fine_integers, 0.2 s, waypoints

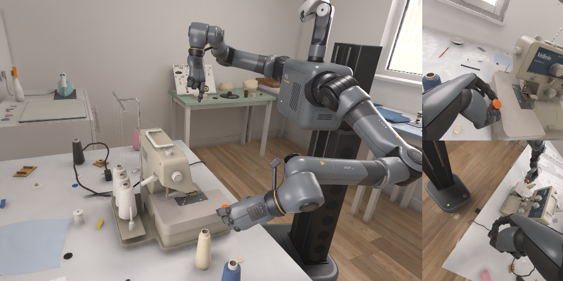R 521 -89 1073, 22 -52 -83, -16 82 -55, 0, tips 35 77 95, 30 110 121, 6 40 65, -13 38 60. L 460 459 856, 28 -74 -61, -87 -47 17, 7, tips 17 -29 123, 25 -61 125, 6 -45 64, -14 -43 57. Base. Camera 604 1051 1312, -14 -91 -38, -99 12 6
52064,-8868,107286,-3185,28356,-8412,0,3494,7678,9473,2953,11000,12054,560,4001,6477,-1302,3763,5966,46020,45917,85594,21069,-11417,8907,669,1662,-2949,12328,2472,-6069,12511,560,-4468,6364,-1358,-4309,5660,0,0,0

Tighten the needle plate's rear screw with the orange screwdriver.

52067,-8880,107283,-3188,28355,-8408,0,3485,7665,9430,2939,10962,12061,560,4003,6468,-1281,3768,5956,46114,45679,86661,20484,-11081,9411,0,2008,-4329,11944,2369,-4650,11961,560,-4469,6356,-1349,-4318,5663,-2,0,2
